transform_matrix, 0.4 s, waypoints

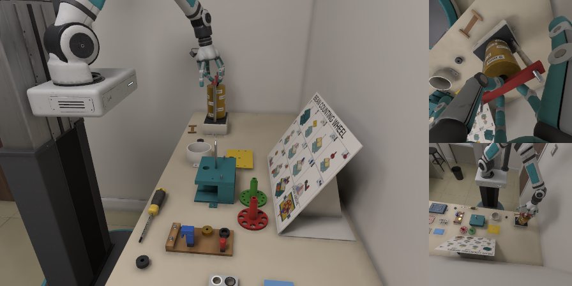R 436 438 240, 19 0 -98, 98 -5 19, 38, tips 0 -4 142, 103 -33 136, 24 31 148, -23 31 147, -103 -34 136. Base. Camera 524 -811 525, -6 90 -44, 100 6 -1
matrix: 0.052 0.981 0.189 0.436 0.999 -0.052 -0.004 0.438 0.006 0.189 -0.982 0.240; gripper: 0.038; thumb: 0.000 -0.004 0.142; index: 0.103 -0.033 0.136; middle: 0.024 0.031 0.148; ring: -0.023 0.031 0.147; little: -0.103 -0.034 0.136
base: 0.000 0.000 0.000

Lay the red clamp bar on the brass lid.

matrix: 0.051 0.980 0.190 0.436 0.999 -0.051 -0.003 0.438 0.006 0.190 -0.982 0.240; gripper: 0.055; thumb: 0.000 -0.010 0.143; index: 0.091 -0.029 0.143; middle: 0.030 0.039 0.147; ring: -0.029 0.039 0.147; little: -0.091 -0.030 0.143
